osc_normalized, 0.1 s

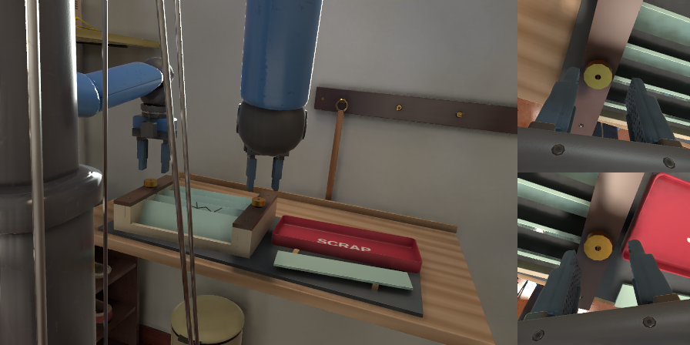R 449 -155 135, 0 0 -100, 41 -91 0, 49. L 472 125 135, 0 0 -100, 3 -100 0, 48. Base. Camera -401 -285 390, 95 16 -26, 19 -98 9

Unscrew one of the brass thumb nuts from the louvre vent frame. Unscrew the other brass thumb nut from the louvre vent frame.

[-0.011, 0.015, -0.040, 0.000, 0.000, 0.013, -0.03, -0.010, 0.015, -0.039, 0.000, 0.000, 0.000, -0.02, 0.000, 0.000, 0.000]
